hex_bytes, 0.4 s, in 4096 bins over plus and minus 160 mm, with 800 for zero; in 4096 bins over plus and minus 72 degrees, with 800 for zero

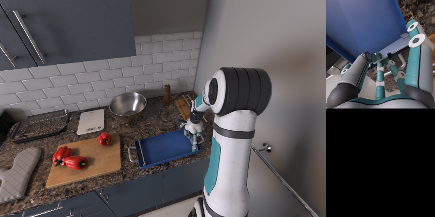R 174 713 547, -1 100 3, 95 0 32, 2, tips 0 -9 147, 89 -29 145, 7 7 147, -6 6 148, -89 -29 145. Base. Head -16 41. Camera 1678, 0 66 75, 100 0 0

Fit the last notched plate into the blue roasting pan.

7F9805850800800800FFF800800800800800800800800800800800800800800800800800800800800
